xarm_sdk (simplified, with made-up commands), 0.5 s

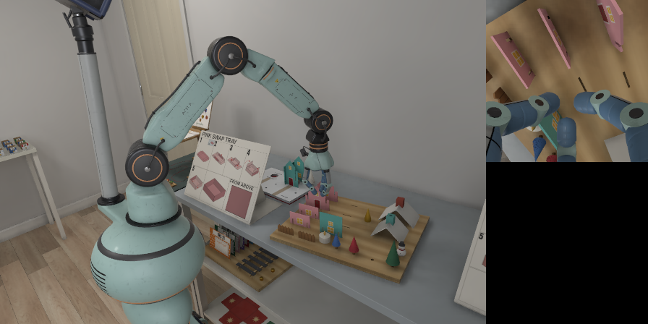R 459 -247 138, -1 0 -100, 69 -72 0, 17, tips 0 -16 146, 14 8 146, -15 8 146. Base. Camera -400 -899 701, 59 72 -38, 74 -66 -10
arm.set_servo_cartesian([458.9, -247.4, 137.8, -180.0, 0.4, 43.8])
arm.set_gripper_position(99)
arm.move_thumb(0.0, -16.1, 146.4)
arm.move_index(13.9, 7.8, 146.4)
arm.move_middle(-14.7, 8.1, 146.2)
base.move(0.0, 0.0, 0.0)

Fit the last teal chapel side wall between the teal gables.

arm.set_servo_cartesian([414.0, -320.7, 115.5, -179.8, 0.1, 40.6])
arm.set_gripper_position(100)
arm.move_thumb(0.0, -15.6, 146.0)
arm.move_index(13.6, 7.7, 146.0)
arm.move_middle(-14.3, 8.7, 146.0)
base.move(0.0, 0.1, 0.0)
